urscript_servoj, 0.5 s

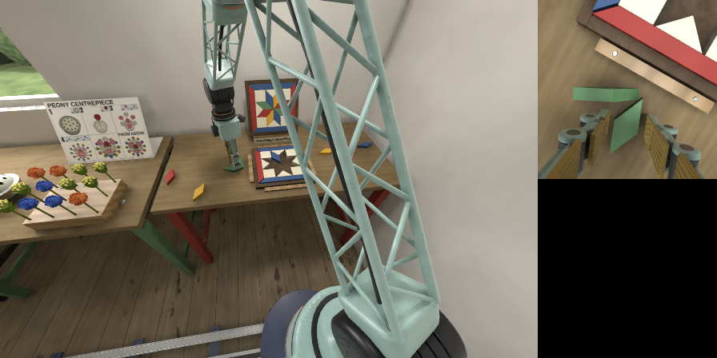R joints -22 38 105 -1 38 -89, 725 283 56, -1 -1 -100, -93 -36 1, 51. Torso joints 25. Base. Camera 58 200 652, 66 -9 -75, -13 -99 0
servoj([-0.3886, 0.6552, 1.8332, -0.0089, 0.6613, -1.5461])
rq_move(181)
set_torso([0.025])
set_base([0.000, 0.000, 0.0000])

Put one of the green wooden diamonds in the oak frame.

servoj([-0.3863, 0.6627, 1.8417, -0.0025, 0.6400, -1.5516])
set_base([0.000, 0.000, 0.0001])
